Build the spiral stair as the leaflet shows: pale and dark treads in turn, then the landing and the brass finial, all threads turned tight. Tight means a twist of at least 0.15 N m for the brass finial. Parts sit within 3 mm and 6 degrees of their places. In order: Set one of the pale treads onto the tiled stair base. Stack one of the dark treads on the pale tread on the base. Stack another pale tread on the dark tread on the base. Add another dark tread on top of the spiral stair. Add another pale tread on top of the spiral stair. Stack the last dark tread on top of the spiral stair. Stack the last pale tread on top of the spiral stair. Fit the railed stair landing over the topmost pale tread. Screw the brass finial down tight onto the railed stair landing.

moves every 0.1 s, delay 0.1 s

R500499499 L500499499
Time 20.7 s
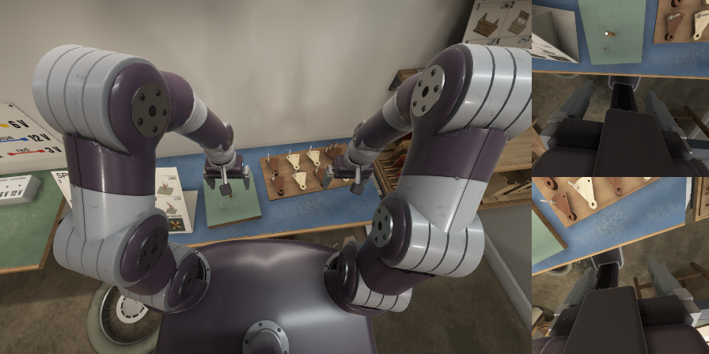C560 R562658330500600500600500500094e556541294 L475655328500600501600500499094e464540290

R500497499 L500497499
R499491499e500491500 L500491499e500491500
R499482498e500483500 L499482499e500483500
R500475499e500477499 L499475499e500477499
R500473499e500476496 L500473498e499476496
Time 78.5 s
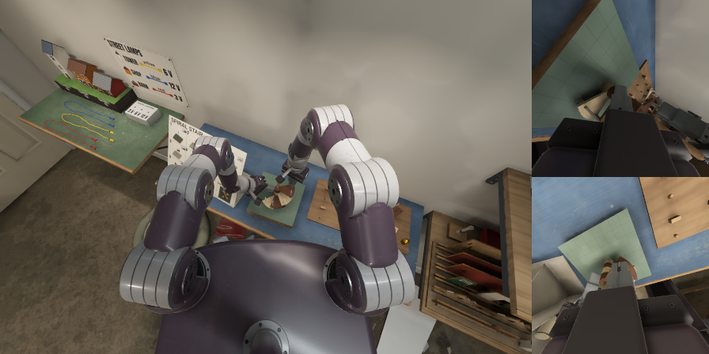C560 R530715361500600500582500443004e536594330 L511729363570567525563425523000e467623333

R500500499500499500520 L497497499
R500497499 L494494500
R500485498 L493490497
R500469498 L495487495
R500454499 L498488493
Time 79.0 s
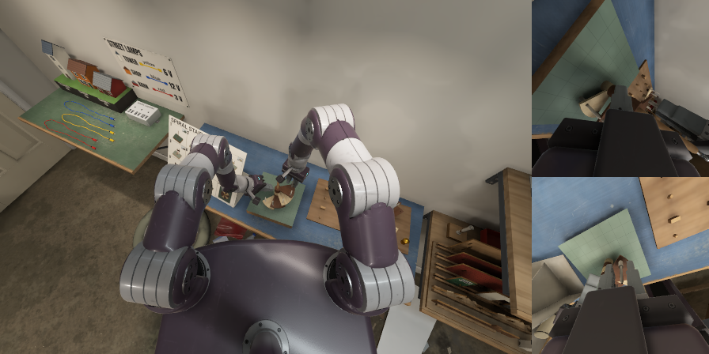C560 R530713361500600500582500443024e537592330 L509727363570567525563425523000e465621333

R502445499 L501490492
R512446498500497499500 L502493493
R526454497500493499500 L502496495
R546473497499486500500
R562490497499478500500
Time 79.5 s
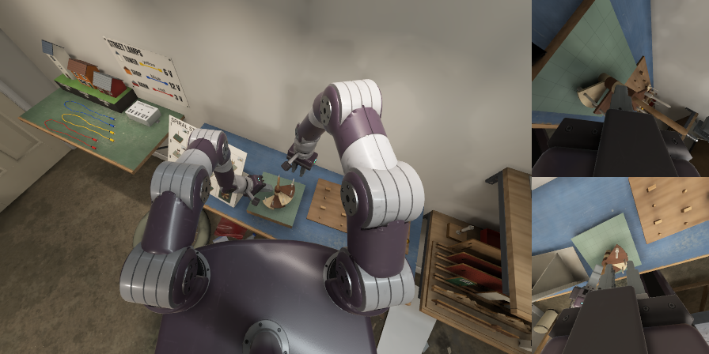C560 R536688361500600502585501447024e541571322 L509723361570567525563425523000e466616334

R570504497499473500500
R570511496500470499500
R567519496500467499500
R565524496500466499500
R563529495500466499500 L499499499
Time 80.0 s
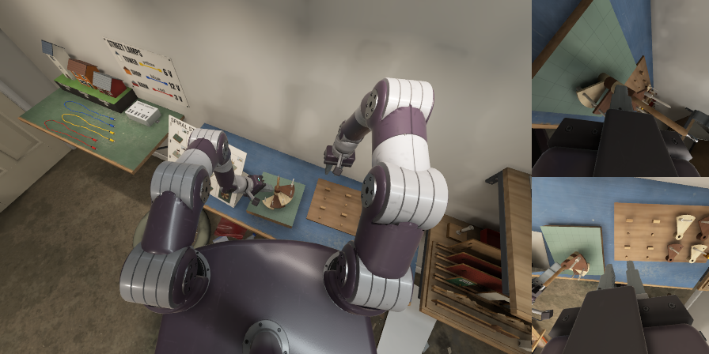C560 R568690360499600501600501492024e562573323 L508723360570567525563425523000e465616334

R563532496501467499500
R562534497501468499500
R562534497501470499500
R561533496501472498500
R557532496501476498500
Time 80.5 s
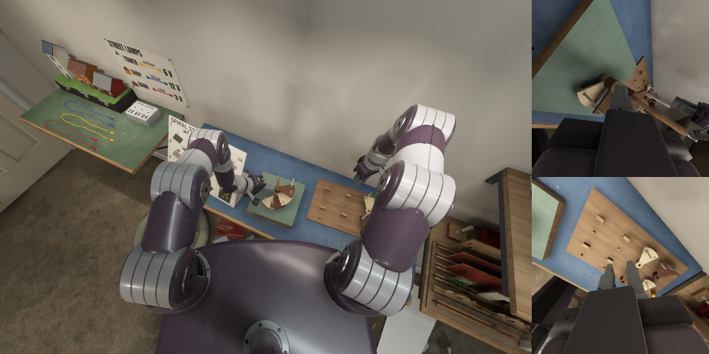C560 R601707359498600500588502548024e584591324 L508723360570567525563425523000e465616334

R544530497501483498500
R528528498501490499500
R513522499
R504516499
R500509499
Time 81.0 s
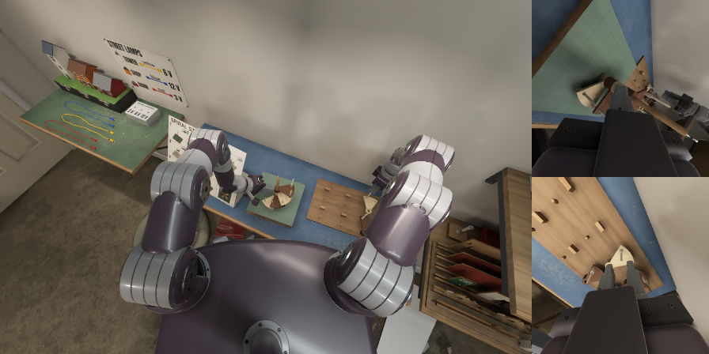C560 R620722358499600500572501570024e594610321 L508723360570567525563426523000e465616334

R500505499
hold
hold
hold
hold
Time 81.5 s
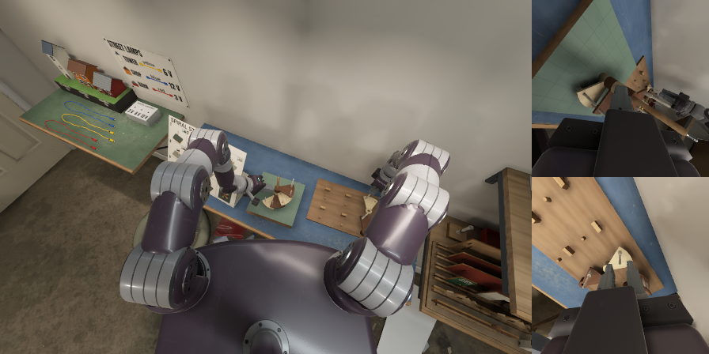C560 R620725358499600500572500570024e595613321 L508723360570567525563425523000e465616334

hold
R498499499
R497498499
hold
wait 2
R499508499 L501499499
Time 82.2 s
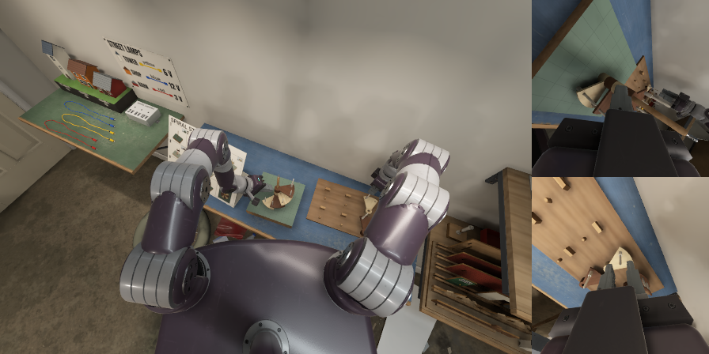C560 R620725358500600500572500570024e595613321 L508723360570567525563425523000e465616334

R498517499500499499500 L502499500
R498526499 L502499500
R499529500 L502499500
R499525499
R499515499 L501499499500500500500
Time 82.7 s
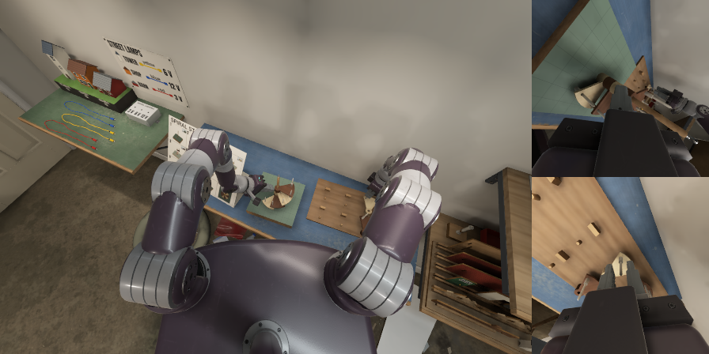C560 R620735358500600500571500570024e594624321 L509723361570567525563426523000e466616334

R499507499
hold
hold
R500498499500500500476
hold
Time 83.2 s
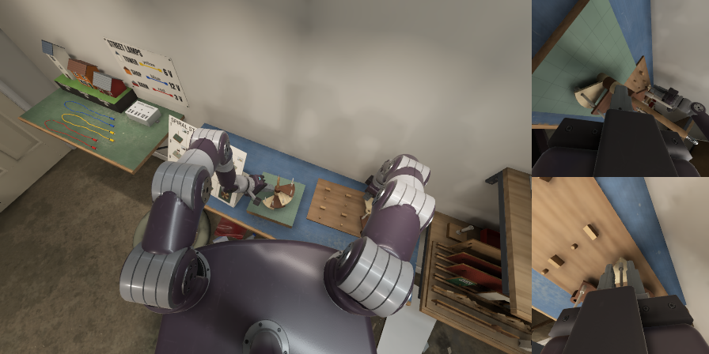C560 R620740358500600500571500570024e594629320 L510723361570567525563426523000e467616334

hold
hold
R499499499
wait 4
R500499499
hold
hold
R500484499
R500467498 L500499499
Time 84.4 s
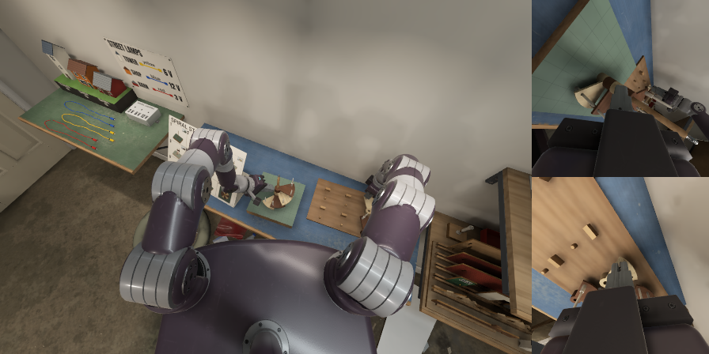C560 R620739358500600500571500570004e594629320 L510723361570567525563426523000e467616334

R499451498
R496443499
R486440501499502501500
R474442503499505501500
R458448506499508501500
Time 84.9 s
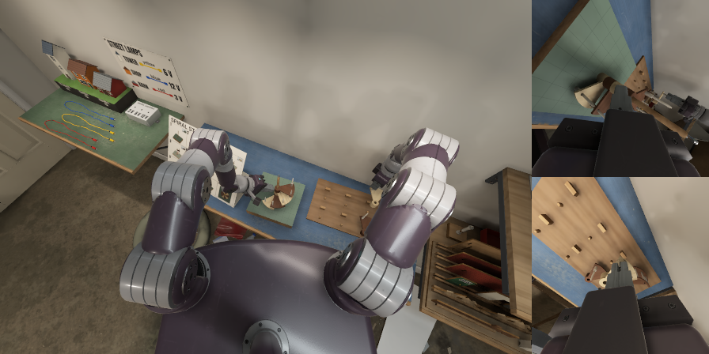C560 R617713359501600501573499569004e593604322 L509723361570567525563426523000e466616334

R447453509499510501500
R442456510499512501500
R441456510499514501500
R440457509499515501500
R440457510500516501500
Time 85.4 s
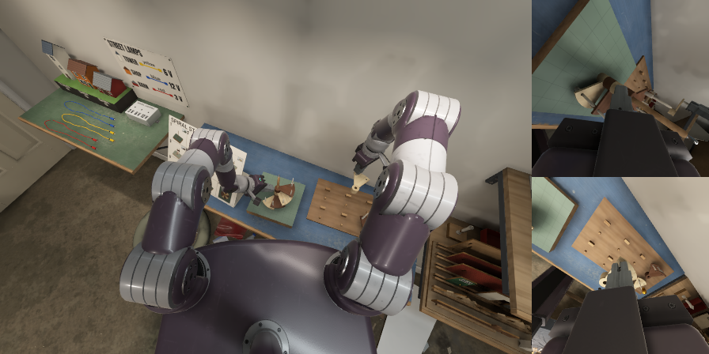C560 R590690364501600501585499552004e576579322 L510723361570567525563426523000e467616334

R438460510500516501500
R436465511499516501500
R433474511499516501500
R431482512500515501500
R429489513500514501500
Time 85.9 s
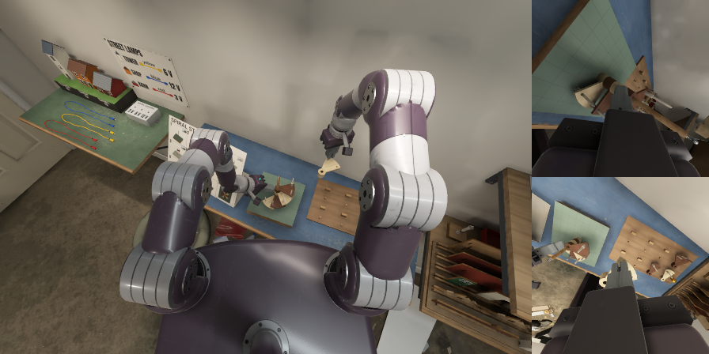C560 R558673370501600501597499526004e556566320 L510723361570567525563426523000e467616334

R431496513500512501500
R442503511500509501500
R456507508500506501500
R475511503
R491512500501501501500
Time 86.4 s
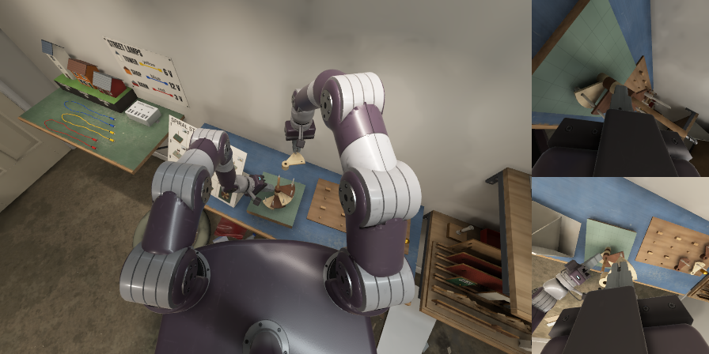C560 R529674376501600500600499509004e539570323 L510723361570567525563426523000e467616333

R499510499
R501506499
hold
hold
hold
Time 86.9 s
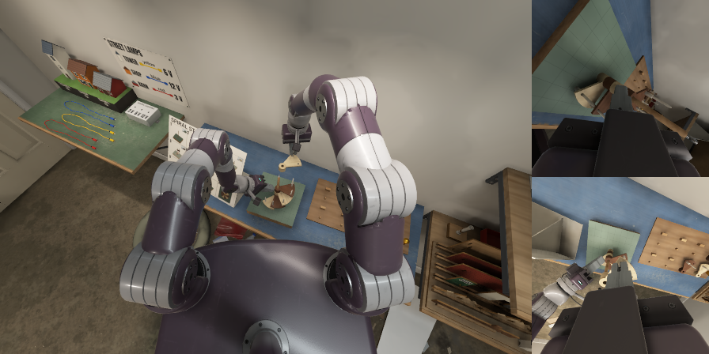C560 R528678376500600501600500509004e538573324 L510723361570567525563426523000e467616334

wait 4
L502499499
hold
hold
hold
R496500492500498500500
R491501486500497500500
R491502486500497500500
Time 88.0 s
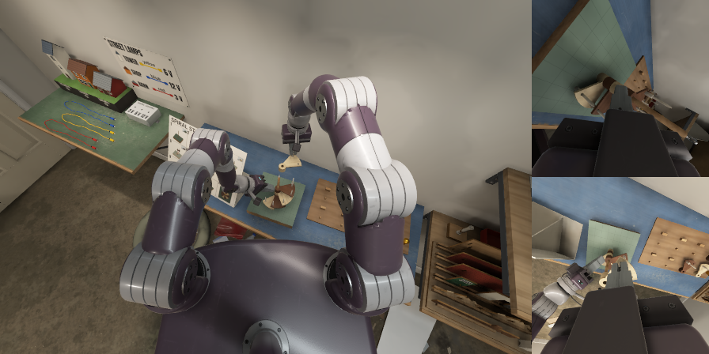C560 R528678376500600501600500509004e537572324 L510723361570567525563426523000e467616333

R495504491
R499508496
R500512499
R501513499
R501512498
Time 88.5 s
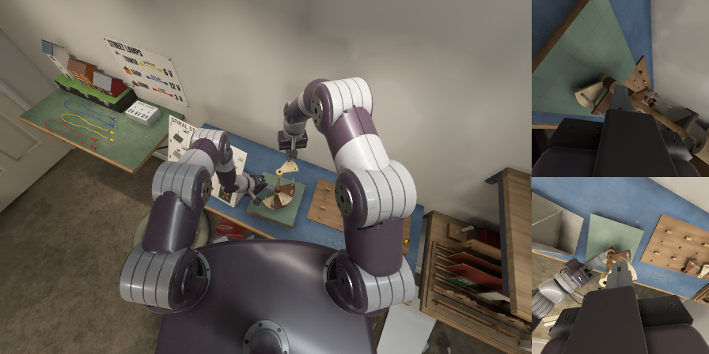C560 R525681372500600500599500513004e536573324 L510723361570567525563426523000e467616334

R501511499
R500512499
R500513499
R500514498
R501515498
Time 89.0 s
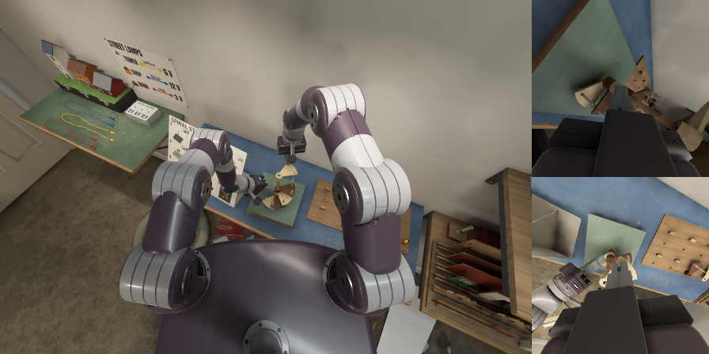C560 R525688371500600500599500513004e535578326 L510723361570567525563426523000e467616334

R501515499
R501512499
R500507499
hold
R501500499
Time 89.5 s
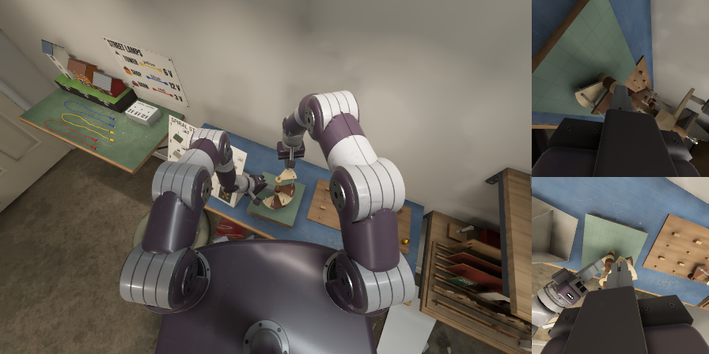C560 R525695371500600500599500513004e535583328 L510723360570567525563426523000e467616333

hold
hold
R500503499
R500509499
R501514498500501500500
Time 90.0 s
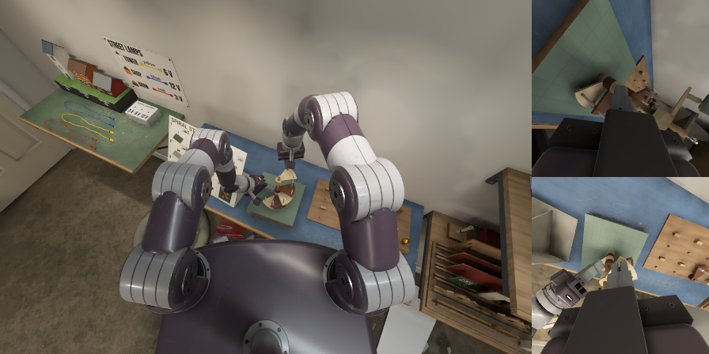C560 R525697371500600500599500513004e535584328 L510723361570567525563426523000e467616334

R502517498500502500500
R503520497500503500500
R503521497500504500500
R502516498
R501509499501502501500
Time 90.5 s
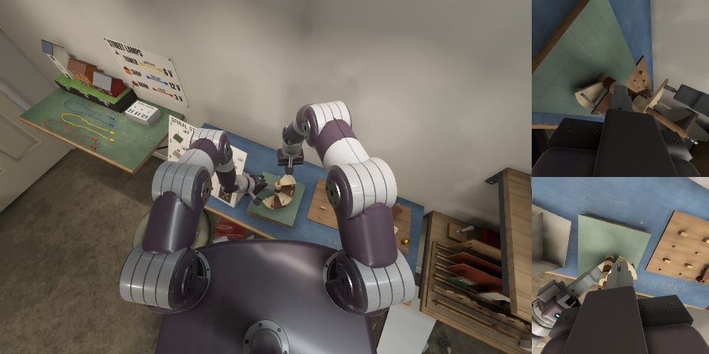C560 R526707371501600500600499508004e534591330 L510723361570567525563426523000e467616333

R500503499
hold
hold
R501500498500500499520 L499497497
R501498498 L496495494
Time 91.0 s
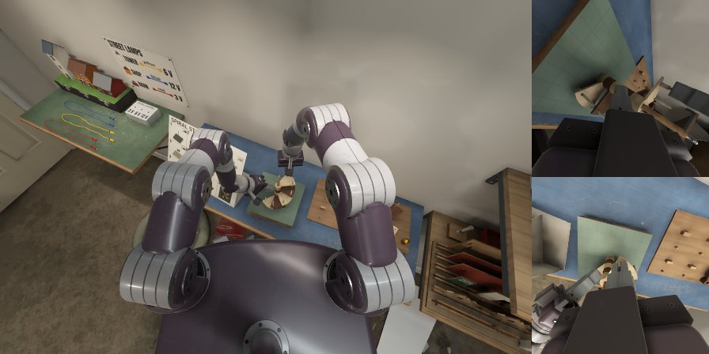C560 R525708371500600500600500507005e535593331 L510723360570567525563426523000e467616333

R500485499 L498493489
R500470499 L501491486
R501455498 L504490486
R505448496500499500500 L506490486
R523457489500496500500 L507492488
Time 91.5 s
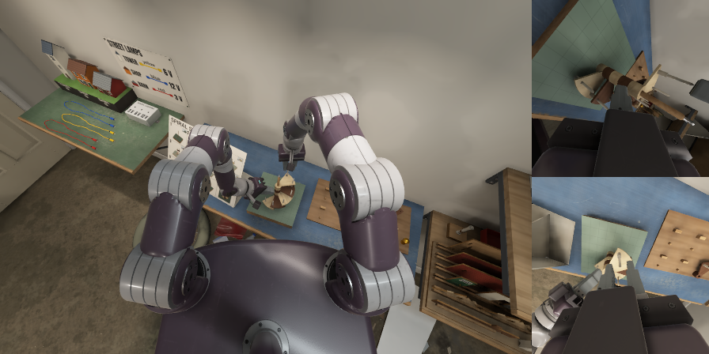C560 R526695370500600501600500507024e535584328 L510719355570567525563426523000e467612333

R543474480499493500500 L506494491
R556491474499490500500 L505496495
R561500473499488500500 L505497497
R562509472499486500500
R561515472500484499500
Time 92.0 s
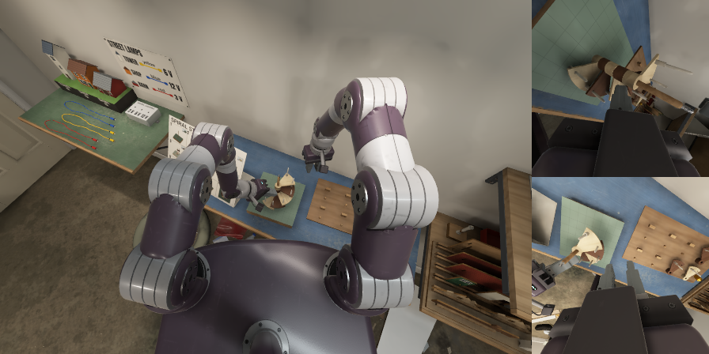C560 R550687361499600501597500523024e548570322 L513717352570567525563426523000e470610332

R559522472500484499500
R557526473500484499500
R556529474500484499500
R556531474500484499500
R556531474500485499500
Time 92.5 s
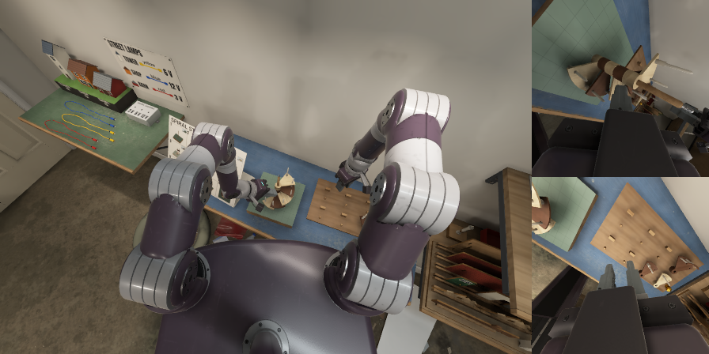C560 R580700348499600501587501549024e569576321 L512717352570567525563426523000e470609332

R555531474500486499500
R554530475500487498500
R552530476500489498500
R539528481500492499500
R524527488500495499500
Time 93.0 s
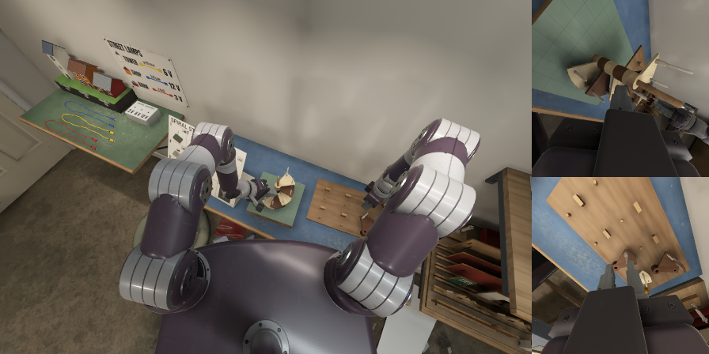C560 R607716336499600500574501568024e591591316 L512717352570567525563426523000e470609332

R511521494
R503515497 L498499499
R500509499
R500505499501500499500
hold
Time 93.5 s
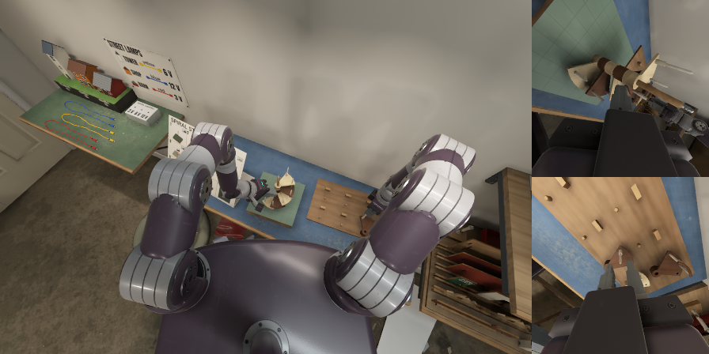C560 R611725334500600500571500570024e596601315 L512717352570567525563426523000e470609332

hold
hold
hold
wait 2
R498499499 L498499499
R497499500
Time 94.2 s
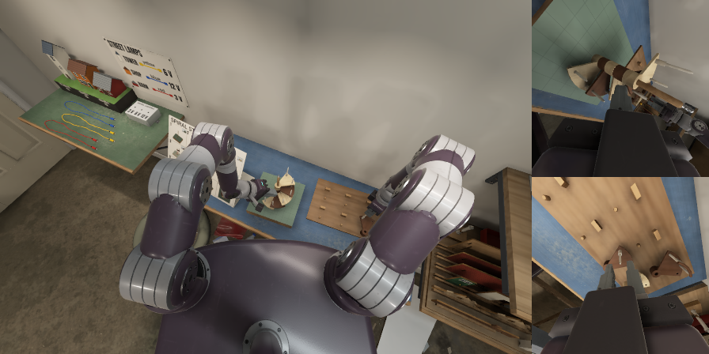C560 R611725333500600500571500570024e596601315 L512717352570567525563426523000e470609332

hold
R499498499
hold
hold
R499508500e503507505 L500499501
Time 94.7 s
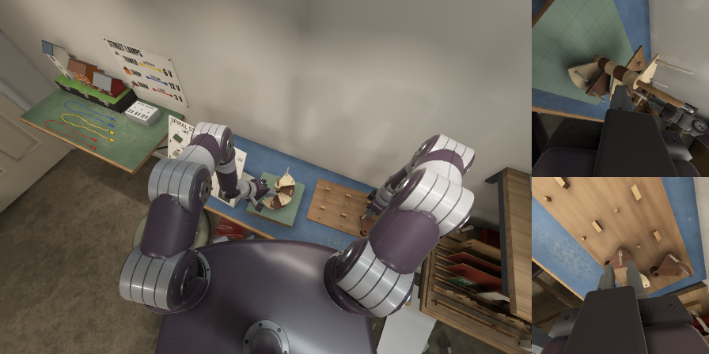C560 R611725334500600500571500570024e596601315 L512717352570567525563426523000e469609332

R499517501e505517508 L501499502
R499527500 L501500502
R499530500 L501499502
R499524499
R499515499 L500498501
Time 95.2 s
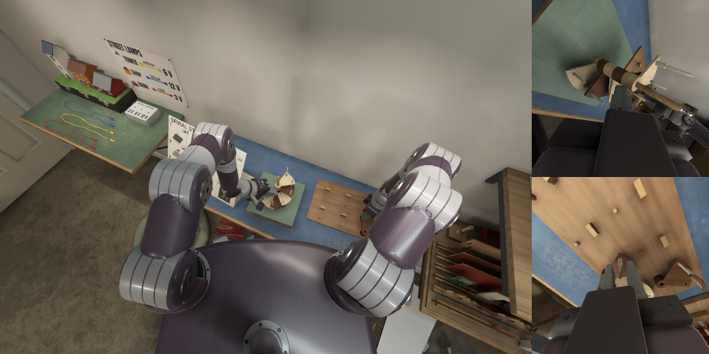C560 R611737334500600500571500570024e597611317 L513717353570567525563426523000e470610332

R499506499
hold
hold
R500499499500500500476
hold
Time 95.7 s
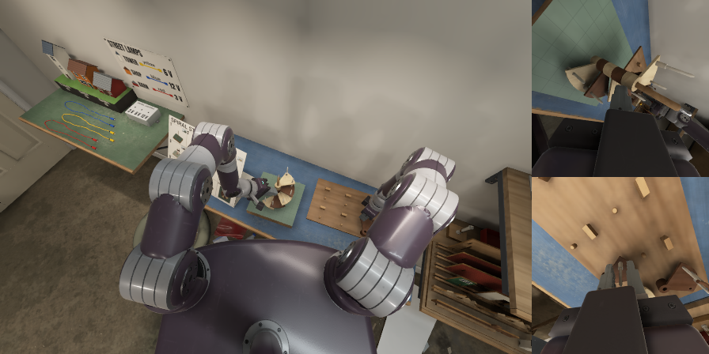C560 R611740334500600500571500570021e597615317 L513717353570567525563426523000e470609332

hold
hold
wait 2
R499484500
R499468500
R498453499
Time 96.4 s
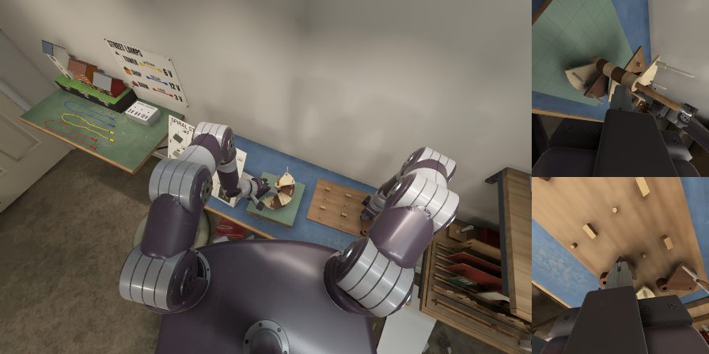C560 R611738334500600501571500570004e597613317 L513717353570567525563426523000e470609332

R496446499
R488443504
R477446510
R463452517
R451459522499499501500
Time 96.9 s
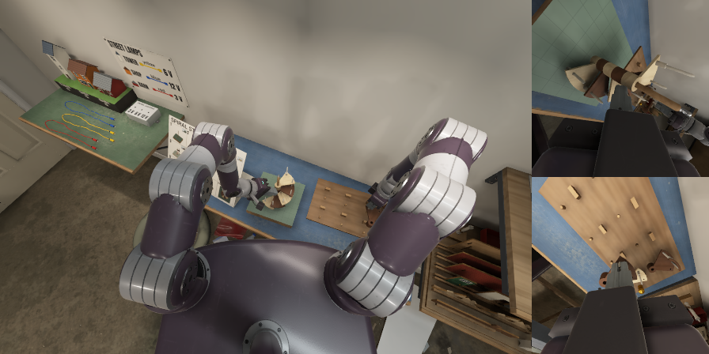C560 R607712337501600501572499570004e592588316 L513717354570567525563426523000e470610333

R445463526
R444464526
R445463526
R444463526500499501500
R445464525 L500499500
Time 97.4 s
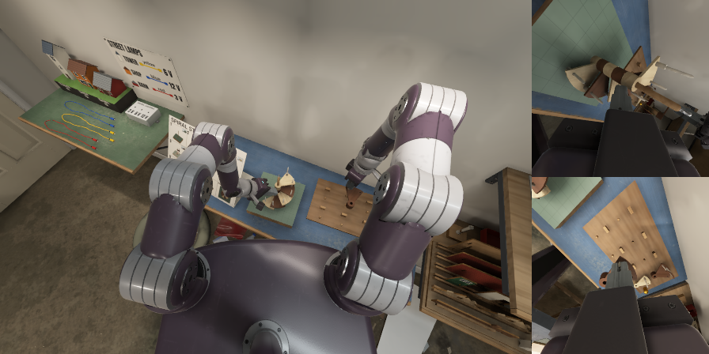C560 R581692350501600500571499570004e570571320 L513717353570567525563426523000e470609332

R444464527
R443468527
R441472529500499501500
R439480529
R437486530
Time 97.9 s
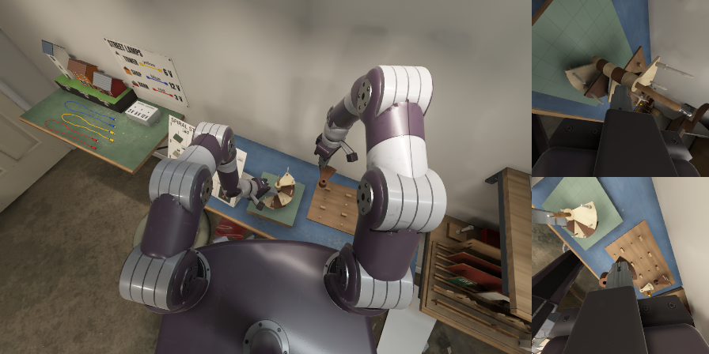C560 R552675364501600500570499571004e551563319 L513717353570567525563426523000e470610332

R436492530
R439497529
R449504524
R462509518
R479511510
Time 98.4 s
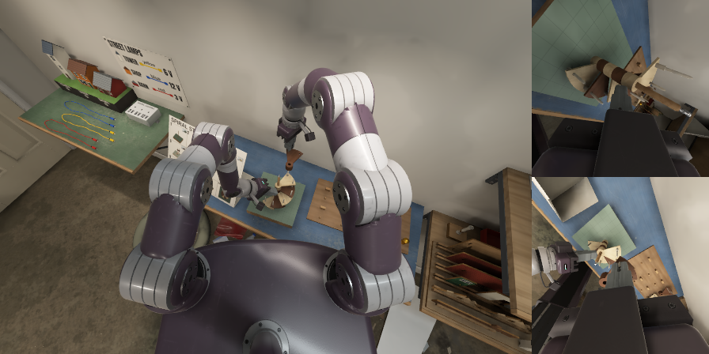C560 R522672378501600500570500571004e534572324 L513717353570567525563426523000e471609332

R492512503
R499510499
R500506499
R500501499
hold
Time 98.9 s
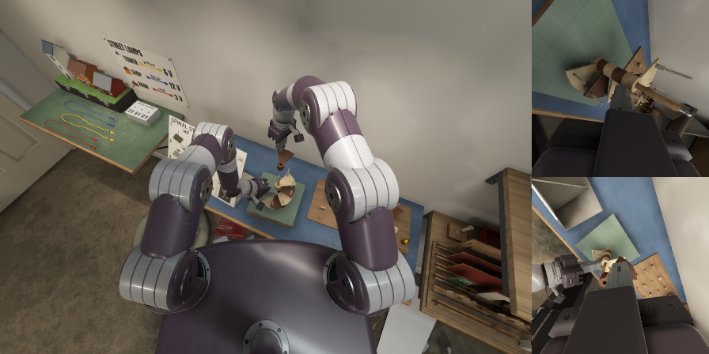C560 R516678381500600500570500571004e531578327 L513717353570567525563426523000e471609332

hold
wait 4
R502500499
hold
hold
hold
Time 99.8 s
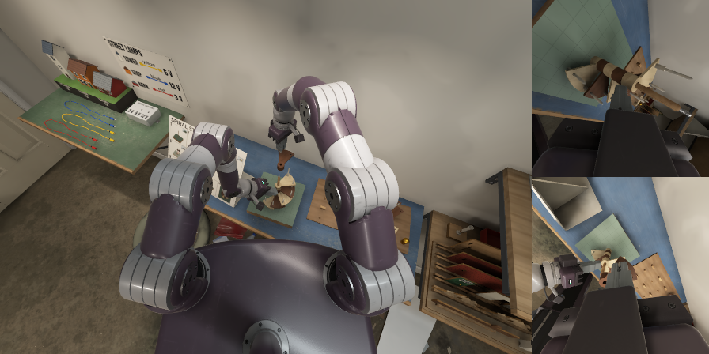C560 R516678381500600500570500571004e531578327 L513717353570567525563426523000e471609332

R500499489500502500500
R499500480500504500500
R499502481
R499505488
R500509495
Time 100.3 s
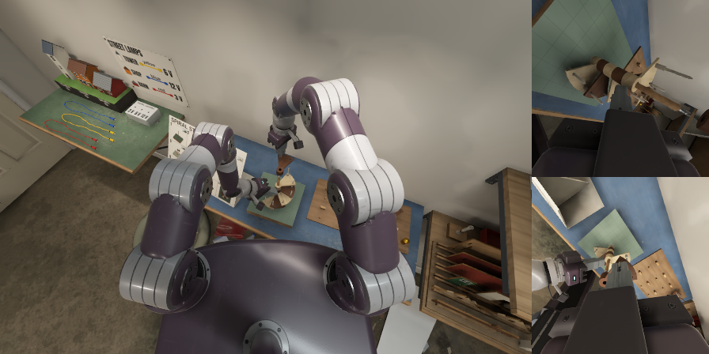C560 R516678376500600501572499569004e531574325 L513717353570567525563426523000e471609332

R500513498
R501513499
R500513499
R500513499
R500512499
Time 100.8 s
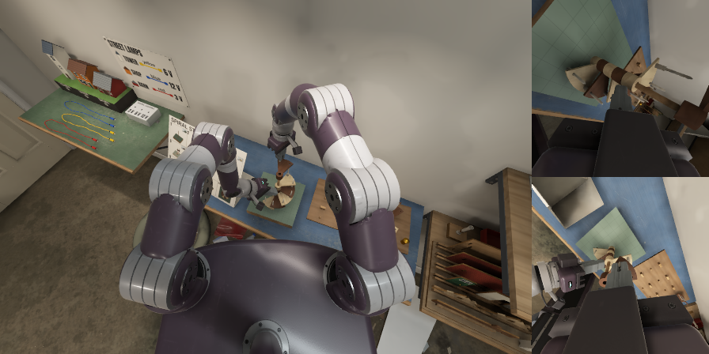C560 R516686375500600500572500569004e530578326 L513717353570567525563426523000e471609332

R501510498
R501507499
R501504499
hold
R500499498
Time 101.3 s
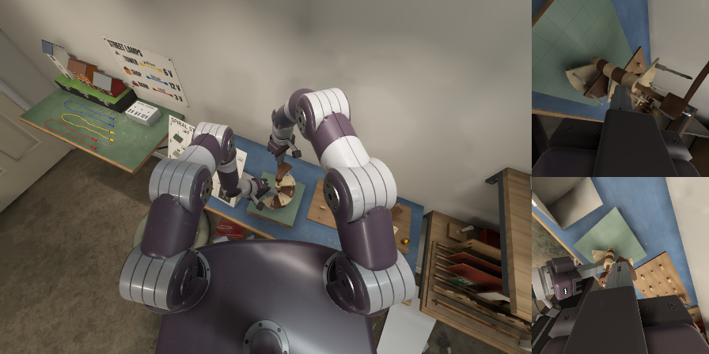C560 R516690375500600500572500569004e530582328 L513717353570567525563426523000e471609332

hold
hold
R500499499500499500500
R499500499500498500500
R499504499500498500500
R500508499
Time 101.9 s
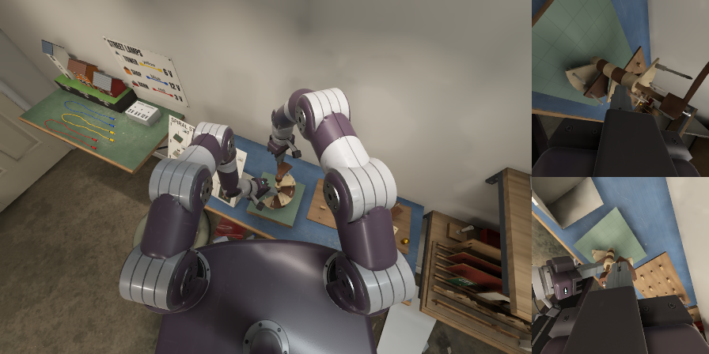C560 R516690374500600500571500570004e530582327 L513717353570567525563426523000e471609332

R501513499
R501517499500499500500
R500520499500498500500
R499521499500497500500
R499516499
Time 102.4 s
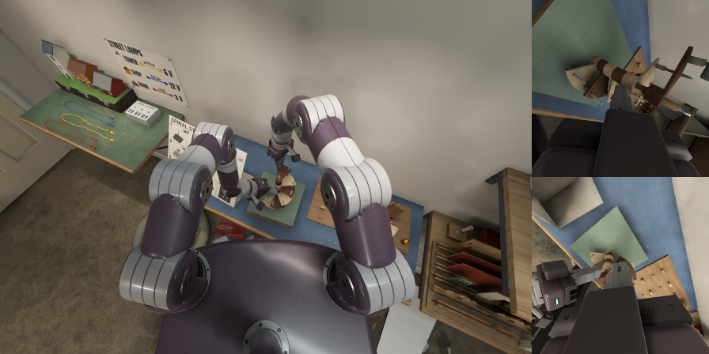C560 R516696375500600500570500571004e529588329 L513717353570567525563426523000e471609332

R499509499
R500503499
R500501499501500500500
hold
hold
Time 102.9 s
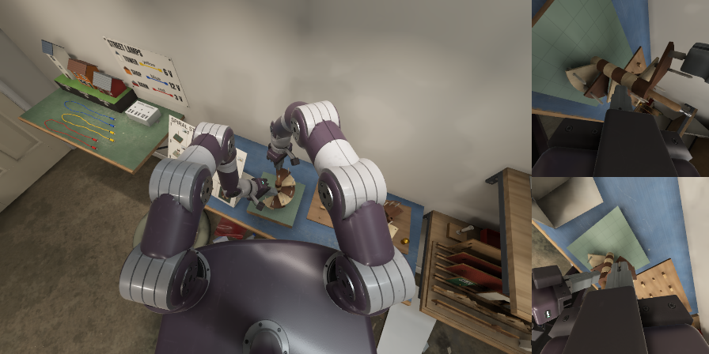C560 R515703374500600500569500573004e528592330 L513717353570567525563426523000e471610332

R501500499501500500520 L499497496501500499500
R501498499 L498494493501499497500
R501486499 L501490492501500496500
R501471498500500500500 L504487493501500495500
R507459495 L506488496502500496500
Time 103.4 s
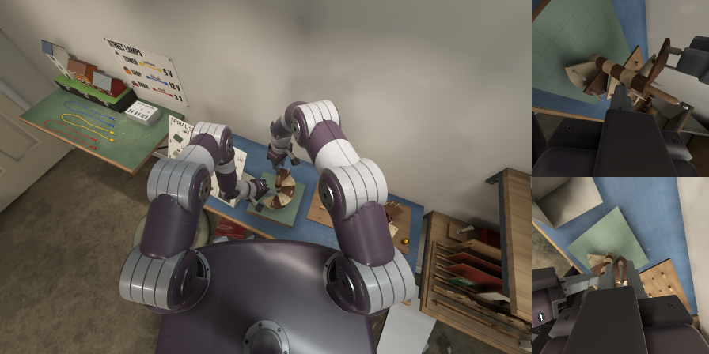C560 R515701374500600501568499573024e529590329 L513715351572564526560423522000e470609332

R517455491 L506491497501500497500
R536469484 L505495499
R553487477 L504496500501500499500
R561500473499501500500
R563504472
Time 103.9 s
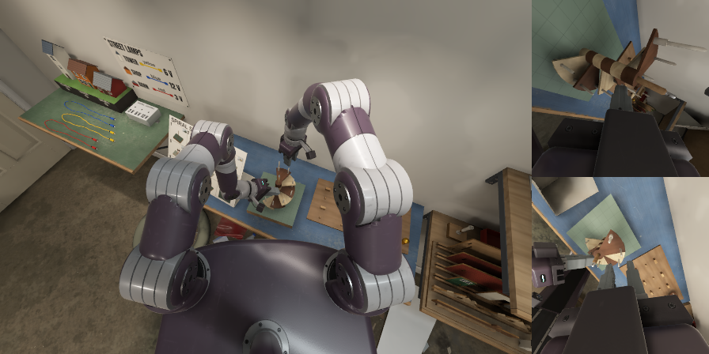C560 R526685370500600501568499573024e538573324 L515711351575561527557421521000e471607332

R563509472
R561513473500501499500
R560518473
R560520473
R560521473
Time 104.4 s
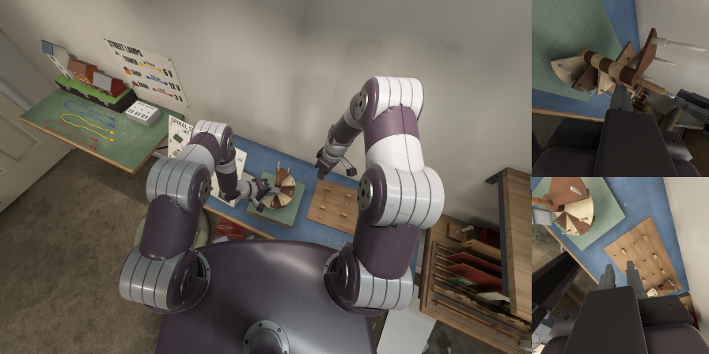C560 R560690356499600501570500572024e557571322 L515711351575560528557420521000e470607331

R560521473500501499500
R559521473
R560521473500501499500
R559521474
R560522474
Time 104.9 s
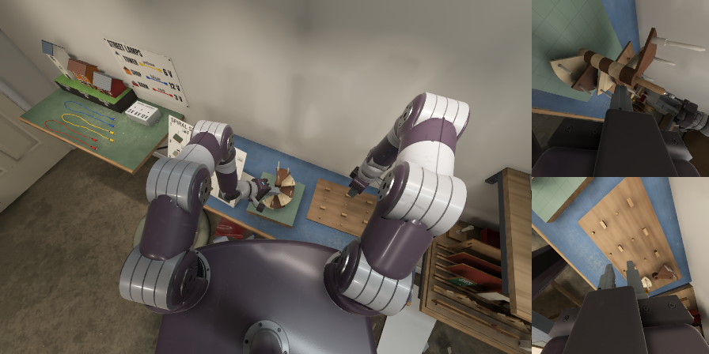C560 R591702343499600501570500571024e580579319 L515711351575560528557420521000e470607331

R559521474500501499500
R559521473
R559520473
R556521475
R542522481500501498500
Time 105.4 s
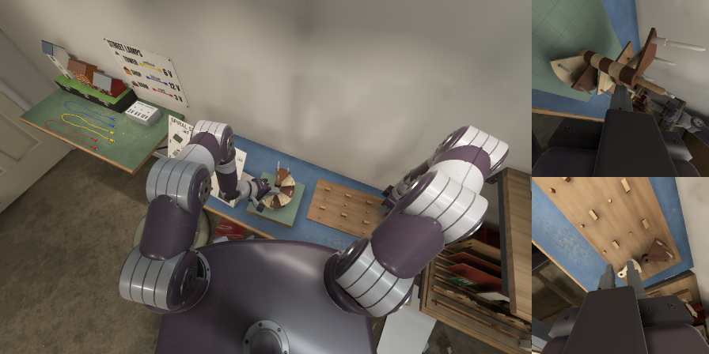C560 R622713330498600501571501570024e602591309 L515711351575560528557420521000e470607332

R527523487
R513519493
R504515497
R500509499
R500505499
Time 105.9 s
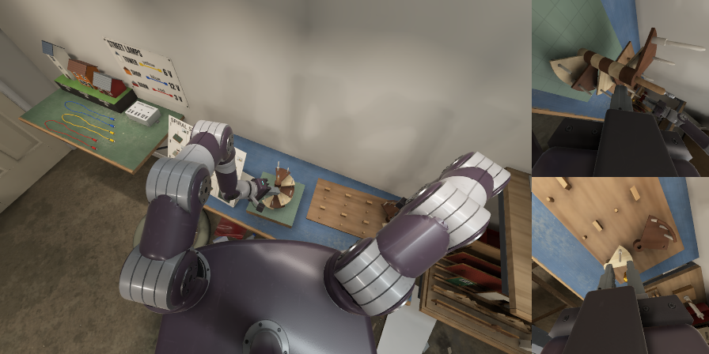C560 R634723325499600500572500570024e609604305 L515711351575560528557420521000e469607332

hold
hold
hold
hold
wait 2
R498498500
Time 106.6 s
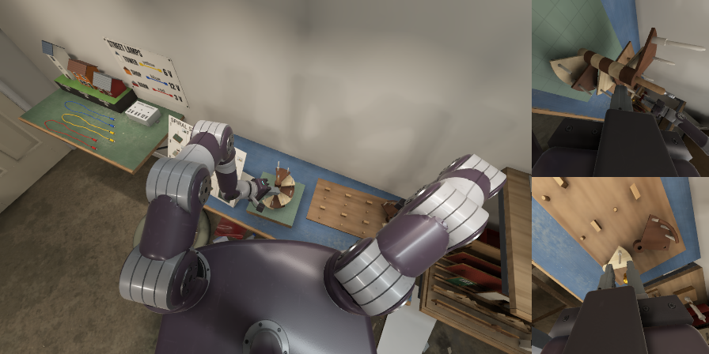C560 R635725325500600501572500570024e609605305 L515711351575560528557420521000e470607332

R497498500
hold
hold
hold
R499508499 L499499500
R499517500500499500500 L499499501
